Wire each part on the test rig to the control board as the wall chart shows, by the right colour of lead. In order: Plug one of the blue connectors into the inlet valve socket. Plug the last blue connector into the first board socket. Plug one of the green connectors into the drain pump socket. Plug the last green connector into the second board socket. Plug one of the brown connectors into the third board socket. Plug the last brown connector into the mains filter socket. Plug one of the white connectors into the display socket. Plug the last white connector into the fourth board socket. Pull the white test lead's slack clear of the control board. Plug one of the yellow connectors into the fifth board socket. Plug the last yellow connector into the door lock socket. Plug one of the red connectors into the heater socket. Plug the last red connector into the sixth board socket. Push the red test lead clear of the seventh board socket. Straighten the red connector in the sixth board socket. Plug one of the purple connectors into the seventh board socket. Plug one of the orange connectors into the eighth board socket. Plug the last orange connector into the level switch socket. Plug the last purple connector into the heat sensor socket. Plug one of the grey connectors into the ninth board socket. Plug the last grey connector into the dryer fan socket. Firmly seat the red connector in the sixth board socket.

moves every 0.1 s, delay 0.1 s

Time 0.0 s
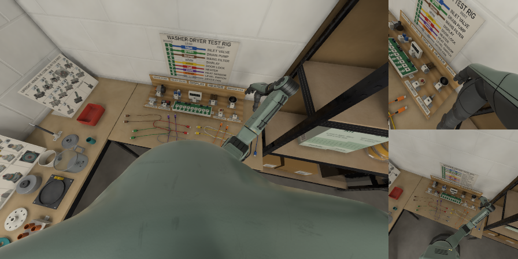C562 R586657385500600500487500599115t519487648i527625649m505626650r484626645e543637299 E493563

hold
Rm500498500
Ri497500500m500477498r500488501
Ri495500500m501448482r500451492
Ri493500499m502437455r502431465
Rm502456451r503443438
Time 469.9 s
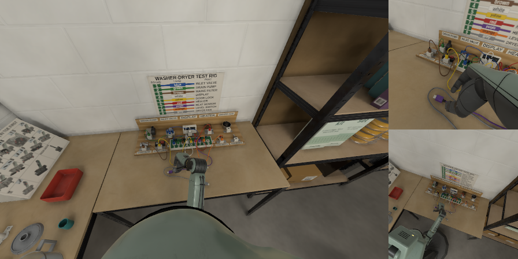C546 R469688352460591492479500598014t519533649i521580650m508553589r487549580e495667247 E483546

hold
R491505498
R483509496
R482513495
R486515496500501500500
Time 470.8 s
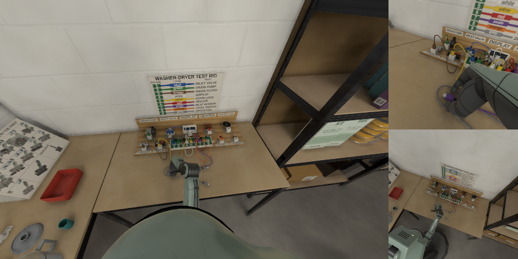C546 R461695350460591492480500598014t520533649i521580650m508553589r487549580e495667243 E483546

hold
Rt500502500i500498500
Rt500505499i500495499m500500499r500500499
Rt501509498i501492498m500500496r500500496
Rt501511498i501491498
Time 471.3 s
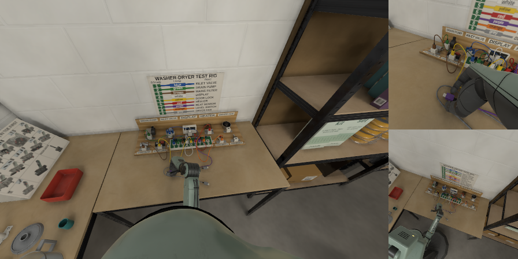C546 R462695350460591492480500598011t520535648i521576650m508553589r487549579e495667243 E483546

Rt500509498m500500496r500500496
Ri501495499m500500496r500500497
Rt500507499m500500496r500500497
Ri501494498m500500496r500500497
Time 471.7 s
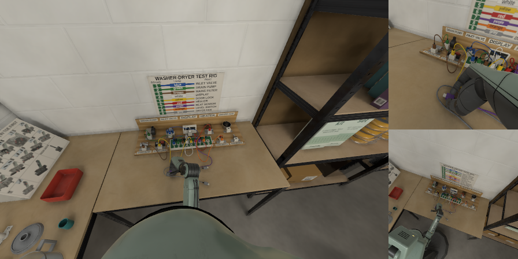C546 R461696350460591492480500598003t521540648i522572649m508553583r487549574e495667243 E483546

Rm500500496r500501497
Rt500507498i501493498m500500496r500501497
Rm500500497r500501497
R500500501500501500500t500508498m500501497
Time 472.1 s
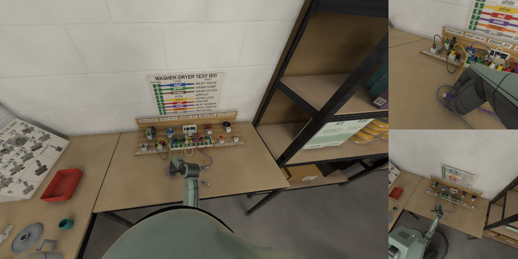C546 R461696350460591492480500598002t521541648i522571649m508553578r487550570e495667243 E483546

R502495502500505500500r499501498
R506489504500511500500t499506499i500495499r499502499
R510489507500521500500t500503500i500498500
R513492509500528500500t500503499m500500502r500500501
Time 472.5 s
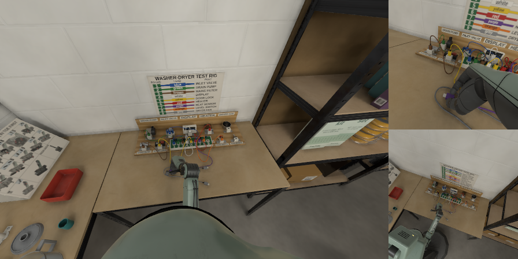C546 R463693351459591497493500600003t520541648i521572649m508554576r486552568e495667240 E483546

R514495509500531500500t501504499i500496499
R514497510501531500500t501505498i500494498
R513498511501531499500t501506498i501493498m500500499
R513499510500531499500t501507498i501493498r500500499
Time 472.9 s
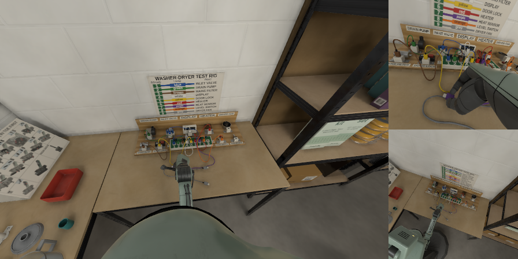C546 R470691356462591515538500592003t520541648i521572649m508554577r486551569e496667237 E483546

R513500511500531499500i501493498
R513500512500532500500t501508498i501492498
R513500512500533500500
R514501512499534499500r500501500
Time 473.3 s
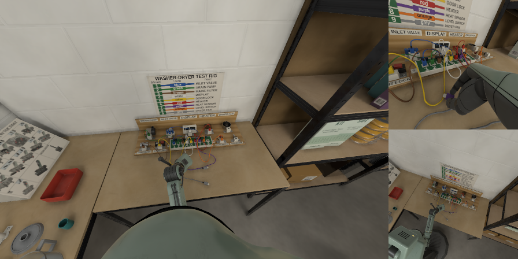C546 R476690362473591531576501564002t520541648i521572649m508554576r486551568e495667245 E483546

R514502513499535499500
R513504513499534499500
R511507512499530499500
R508510508499520499500t502509498
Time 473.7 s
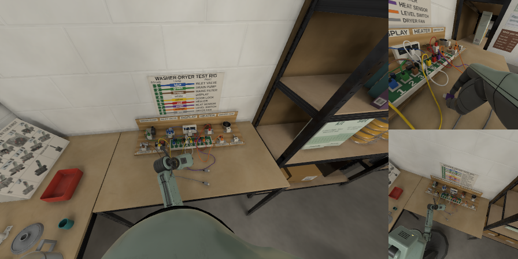C546 R483692368492591540598501519002t520541648i521571650m508554576r486552568e488666260 E483546

R504511504499511500500
R502506501500505500500t502508498
Rt501505499i501495499
R500500500t500503499i500497499m500500501r500499501
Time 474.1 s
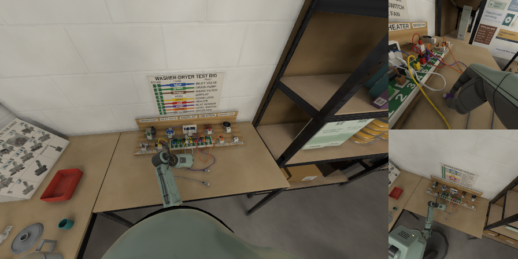C546 R485695369498591541600500504002t521541648i521572650m508554576r486552568e487665264 E483546

Rm500500503r500499502
Rt500502499i500498499m500500502
Rt500501500i500499500m500500499r500501499
Rt501500500i500500501
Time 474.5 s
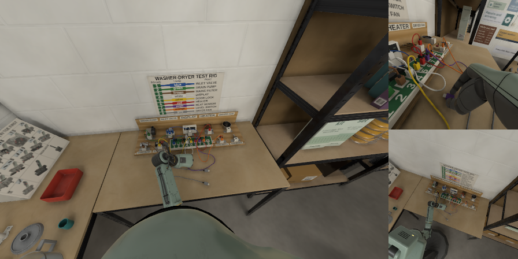C546 R485695369498591541600500504004t520540648i521572650m508554578r486551569e487665264 E483546

Ri500501500
Rt500499500
Rt500499500i500501499
Rt500496500i500504500
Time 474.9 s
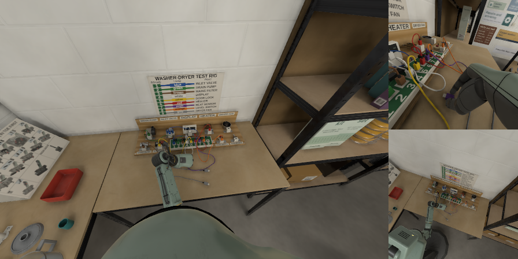C546 R485695370498591541600500504005t521539649i521574650m509554576r486552568e487665264 E483546

Rt500496500
Rt500496500m500500502r500499503
Rt499498500i499501500m500500507r500498506
R500496500m500498509r500499506
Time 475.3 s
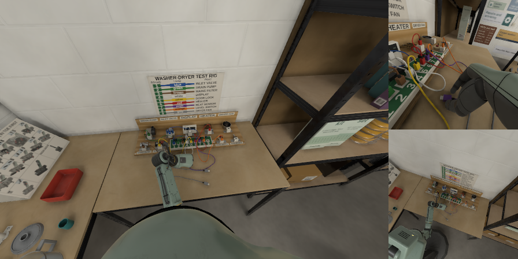C546 R485695370498591541600500504011t520535649i521577650m509553578r486551570e487665264 E483546

R500484500m499500505r500499506
R502469501500501500500m499501504r500498505
R510457502503503501500m500500503r501498504
R516455502502500502500m500500503r501499503
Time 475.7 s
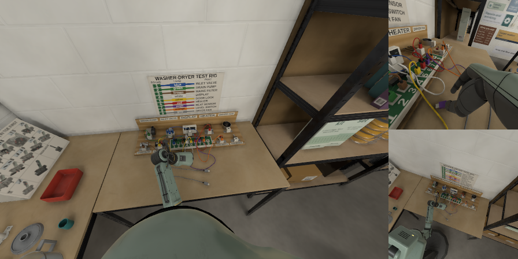C546 R485686370498591542600501503012t520535649i520578650m508553586r486549577e486664267 E483546

R516469502494488503500m500500503
R511486501487477502500t500498500i500502500r500500501
R502497498485470501500
R494502496485466500500
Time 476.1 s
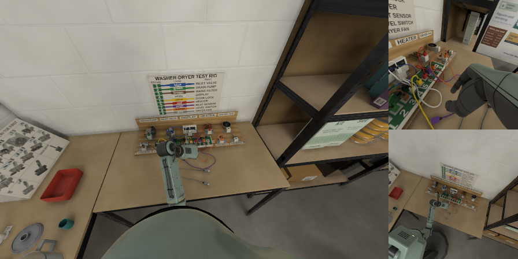C546 R490675370487595529597506525013t520534649i521579650m508553589r487548580e488664270 E483546

R491505494486465499500
R490505493487465498500
R490505492489464498500
R491504492491464498500
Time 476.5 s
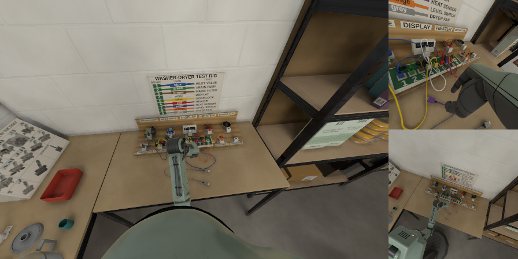C546 R486677366481598499571514569015t519533649i521580650m508553589r487548580e491663271 E483546

R492504492493464498500
R492503492494463498500
R493502492496463499500
R494501493498463499500
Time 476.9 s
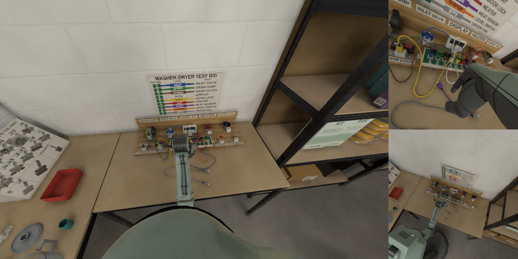C546 R483678361491598480524521595015t519533649i521580650m508553589r487548580e493663271 E483546

R495501493500463498500
R495500494501462498500
R496499495503463499500
R497498496505463499500
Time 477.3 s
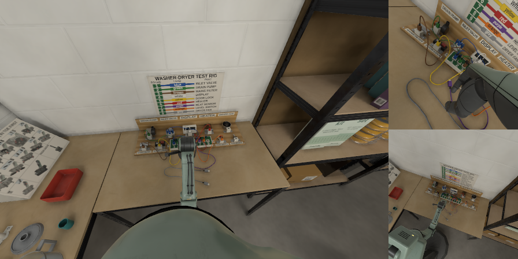C546 R481678359506598480469521593015t519533649i521580650m508553589r487548580e494663272 E483546

R498498497507463499500
R497497499509464500500
R498496500511465500500
R498495501512465500500
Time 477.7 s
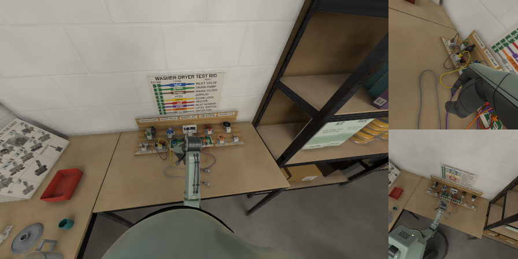C546 R480677358514599499424512564015t519533649i521580650m508553589r487548580e496663272 E483546

R498495502514466500500
R498494504516467501500
R498494504517468502500
R498493505519468502500
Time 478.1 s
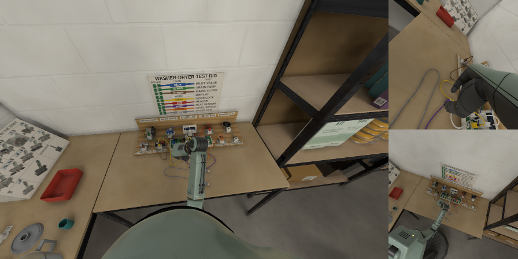C546 R479674361507596528402502519015t519533649i521580650m508553589r487548580e498663272 E483546

R499493505521469502500
R501493506522471503500
R505496506523472504500
R510501507522476505500
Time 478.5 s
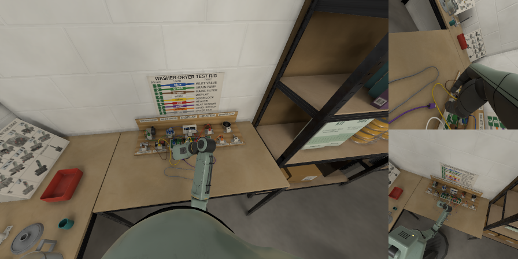C546 R478671364483581556404499472015t519533649i521580650m508553589r487548580e501663272 E483546

R519515507513487505500
R524527505504496505500
R517530502
R507527501
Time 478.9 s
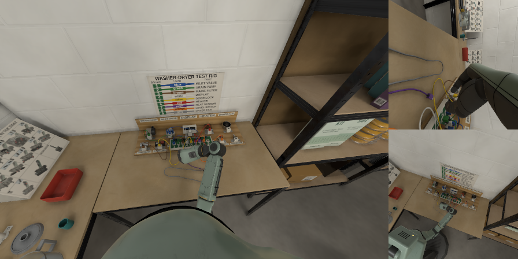C546 R485678367467569564410498456015t520533649i521580650m508553589r487548580e504663270 E483546

R501520500
R500513499
R500506500
hold
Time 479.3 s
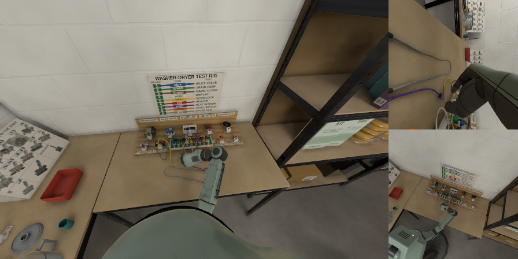C546 R486686367467569564410498456015t520533649i521580650m508553589r487548580e504664269 E483546

hold
hold
hold
R500499500
R500494500e500494500
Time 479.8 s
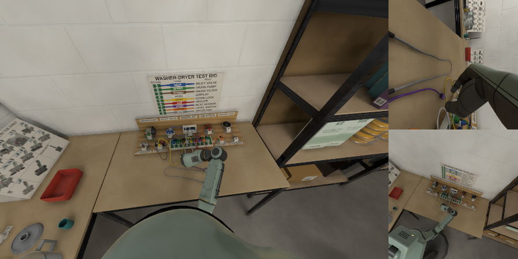C546 R486686367468570564410498456015t520533649i521580650m508553589r487548580e504664269 E483546

R500486500e500485500
R500480500e500479500
R500480499e500479500
R500484499e500483500
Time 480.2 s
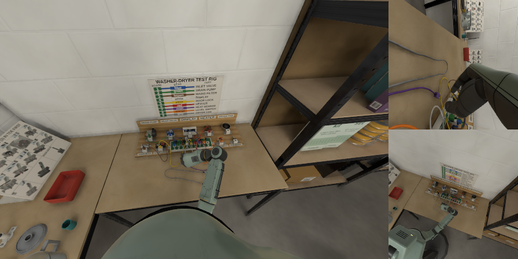C546 R486686367468570564410498456015t520533649i521580650m508553589r487548580e504664269 E483546

R500492500e500491500
hold
hold
hold
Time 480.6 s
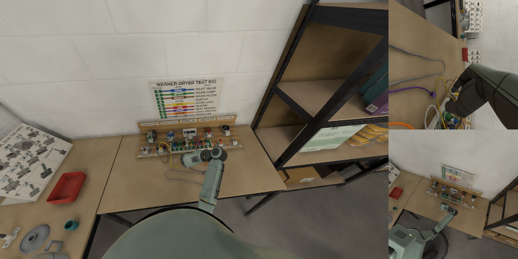C546 R486686367468570564410498456015t520533649i521580650m508553589r487548580e504664269 E483546

hold
R498492502500496500500
R495487505500490500500
R492500509500483500500
R491517510500480500500
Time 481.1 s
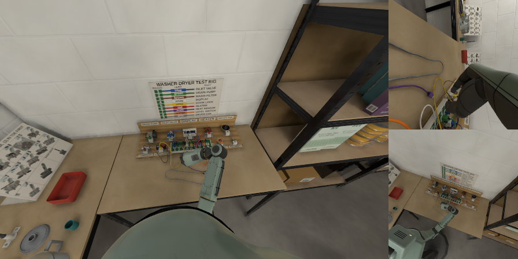C546 R484683369461569561415499447015t520533649i521580650m508553589r487548580e506661277 E483546

R493525507499485500500
R496525503499492500500
R499519500
R500512499
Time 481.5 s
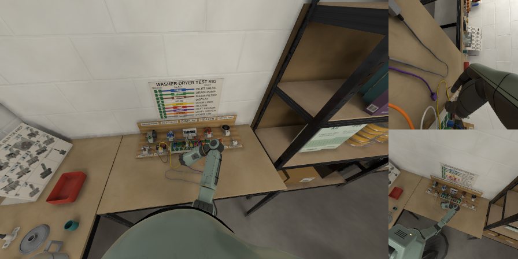C546 R481693371450569551427498432015t520533649i521580650m508553589r487548580e506659283 E483546

R500506500
R500502500
hold
hold
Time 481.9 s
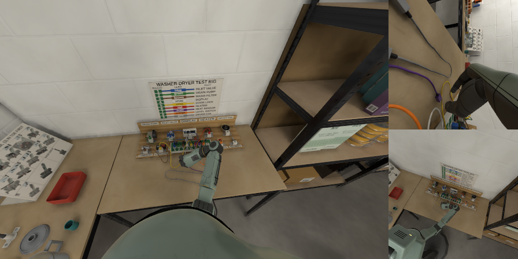C546 R481696371450570552427498432015t520533649i521580650m508553589r487548580e506659283 E483546

hold
R499509502
R497518504
R497520504
R497518503
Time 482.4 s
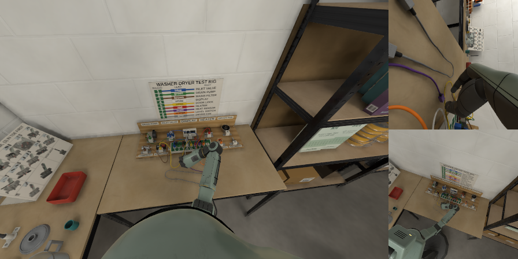C546 R480701372450570551427498432015t520533649i521580650m508553589r487548580e506658284 E483546

R498514502
R499509501
hold
R500501500
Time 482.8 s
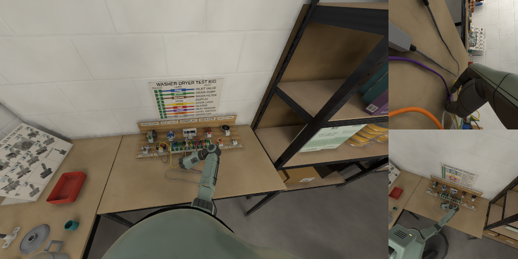C546 R480706373450569552427498432014t519533649i521580650m508553589r487548580e506658284 E483546

hold
Rt501501500
Rt502510498i501491498m500500499r500500499
Rt502519495i502482495m500500496r500500496
R500501500500499500500t503524492i504477492
Rt502516495i503485495m500500496r500500496
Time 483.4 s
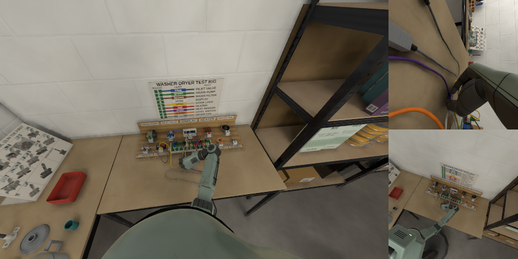C546 R480706373450570552427498432002t520542647i521572648m508553587r487548577e506658284 E483546

R500500500500500500500t502516494i503484494m500500496r500500497
Rt502517494i502483494m500500496r500500497
Rt503519494i503481494m500500496r500500497
Rt502516495i502484495m500500496r500501497
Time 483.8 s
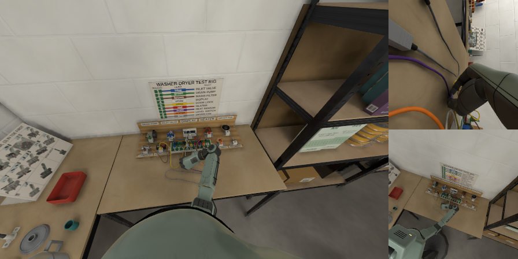C546 R480706372450569551427498432001t519543647i521572648m508553582r487548573e506658284 E483546

Rt502513496i502487496r500501497
Rt502515495i502485494m500500497r500501497
Rt502513496i502487495m500501497
R500499501t502510497i502489496m500501497r500501498
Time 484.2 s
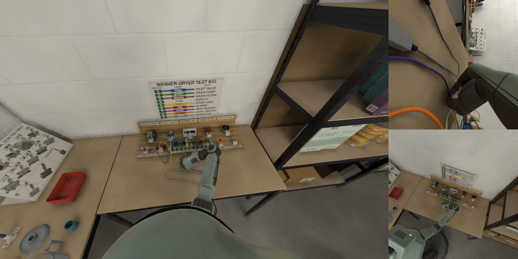C546 R480706372450569551427498431001t519542647i521572649m508553577r487550569e506658284 E483546

R503488501t501506499i501494499
R508476502499502499500r499502499
R515472504491510496500t501508498i501493498
R520473506483518493500t501511497i501489497
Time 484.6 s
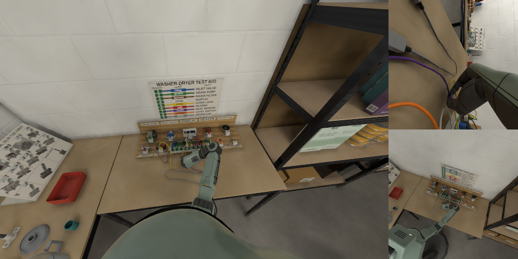C546 R482699373453572551425497434003t519542648i521572649m508554575r486551567e507658285 E483546

R523478508480523492500t502513496i502487496
R523483508479527492500t502515495i503485495
R523487508479529493500t502513496i503486495
R523489509480530493500t502515495i502485494
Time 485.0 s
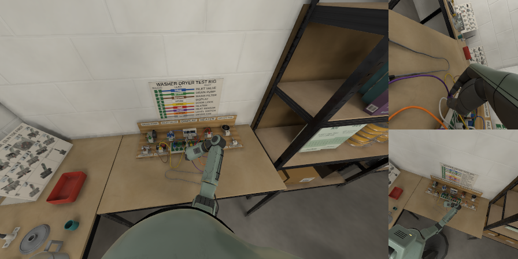C546 R494691376480590539406492468002t519542647i522572649m508554575r486552567e509656288 E483546

R524491509481530494500t502513496i502487495
R525492509483531495500t502515495i502485495
R526493509484532495500t502513496i502487496
R526494509485533495500t502515495i502485495
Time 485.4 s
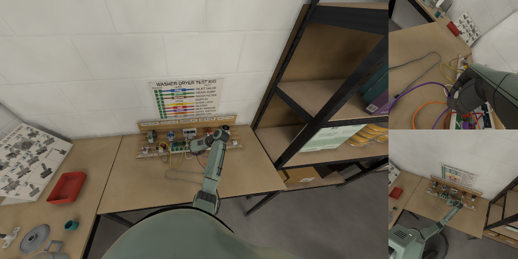C546 R506688379501599516401498516002t519542648i522572649m508554575r486552567e511654292 E483546

R527495510487533496500t502517494i502483494
R528496509489534497500t503520493i503480492
R528496509491535498500t503521493i503479492
R529496509492535498500t503522492
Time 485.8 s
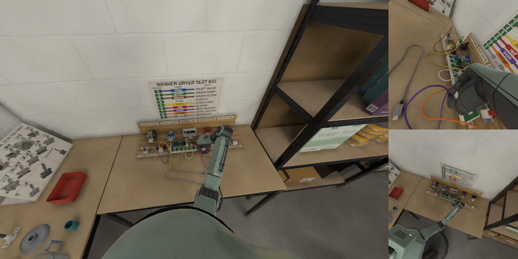C546 R518686382508599493422510562001t519542647i522571649m508554575r486552567e513652294 E483546

R530497508494535499500
R529498508495535499500
R530499507497536500500
R530499507499536500500
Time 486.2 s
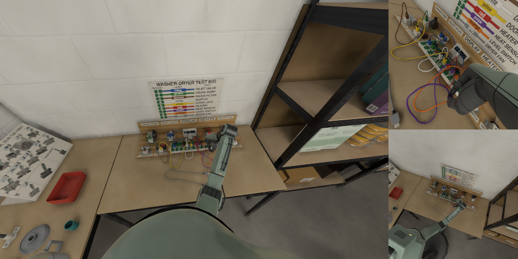C546 R531684386501598480465519592001t519543647i521572649m508554575r486552567e516651295 E483546

R531499506501536501500
R530499506503536501500
R530501506505535502500
R530501506506535502500
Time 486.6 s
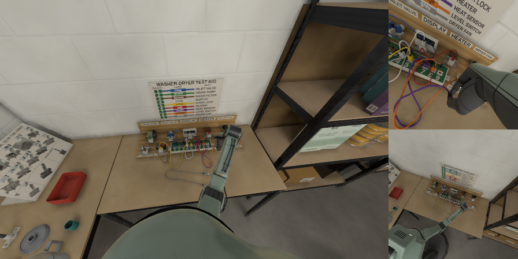C546 R544684389488598485519517597001t519543647i521572649m508554575r486552567e517652292 E483546

R531501505508535503500
R530501505511534503500
R529502505513534503500
R528503505514533504500
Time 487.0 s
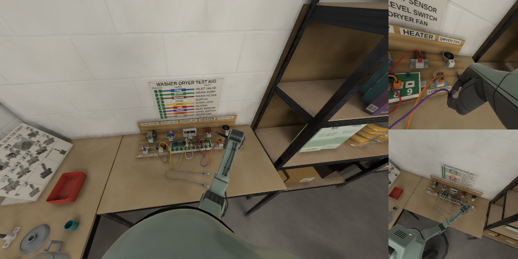C546 R557684392480598508565507576001t519543647i521572649m508554575r486552567e517654288 E483546

R528504505516532504500
R527505505518531504500
R525506505519529504500
R522508506520526504500
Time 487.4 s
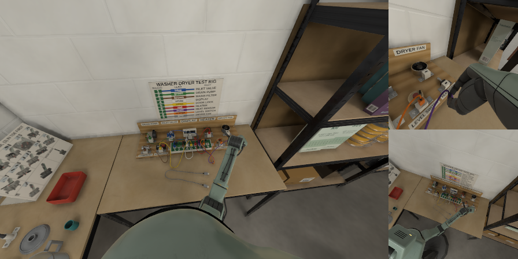C546 R570685396484590541593500537001t518543647i521572649m508554575r486552567e515657283 E483546

R519509507520523504500
R515510507518520504500
R510509508512513503500
R505509509506506501500
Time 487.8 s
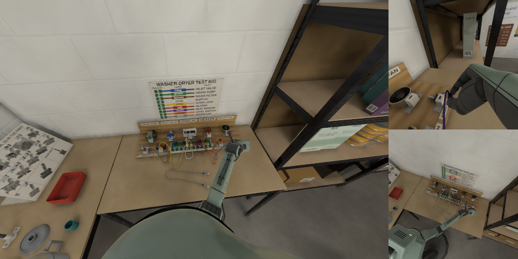C546 R579688401496574567600501506001t518543647i521572649m508554575r486552567e513658281 E483546

R503506506t504516495i503483494
Rt503509498i501490497
Rt503508498i501491498
hold
